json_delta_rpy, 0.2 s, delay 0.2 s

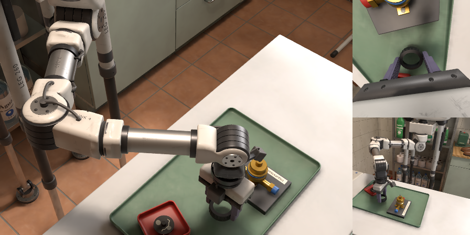R 776 -77 46, 0 0 -100, 100 2 0, 58. Camera 1067 -566 1010, -43 48 -76, 74 67 1

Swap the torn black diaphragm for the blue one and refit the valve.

{"arm": {"position": {"x": 1.1, "y": 20.7, "z": 24.2}, "rotation": {"roll": -0.1, "pitch": 0.0, "yaw": 19.7}, "grip": 0.44}}
